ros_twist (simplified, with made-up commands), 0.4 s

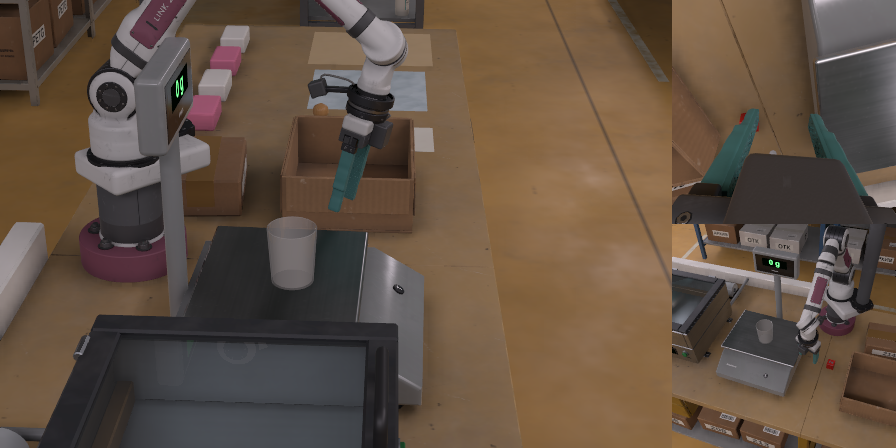R 271 208 999, -14 -19 -97, 44 -89 11, 52. Camera 1400 -836 1726, -66 60 -45, 67 74 1

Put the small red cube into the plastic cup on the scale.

twist: {linear: {x: -0.184, y: 0.000, z: -0.080}, angular: {x: 0.38, y: -0.22, z: 0.47}}
gripper: {position: 0.052}
